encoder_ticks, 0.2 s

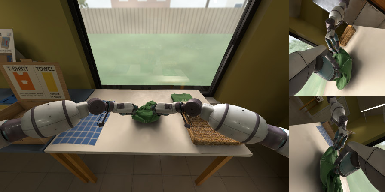R joints 84 56 -68 113 87 -26 -50, 717 -79 100, 52 30 -80, 4 93 38, 0, tips 19 46 154, 28 65 155, 6 62 154. L joints 93 57 -79 112 94 -22 -54, 721 78 96, 50 -31 -81, -2 93 -37, 0, tips 22 -45 154, 29 -65 155, 6 -62 153. Torso joints 412. Base. Head 0 35. Camera 233 0 581, 82 0 -57, 0 -100 0
3004,2690,1276,3337,3039,1756,1481,0,19,46,154,28,65,155,6,62,154,3107,2697,1151,3321,3118,1800,1433,0,22,-45,154,29,-65,155,6,-62,153,412,0,0,2048,2048,2445

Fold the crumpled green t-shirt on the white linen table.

2984,2704,1271,3364,3007,1769,1507,0,24,75,142,29,47,148,7,54,150,3092,2713,1142,3348,3083,1815,1461,0,24,-74,142,29,-43,146,7,-56,150,412,0,0,2048,2047,2445
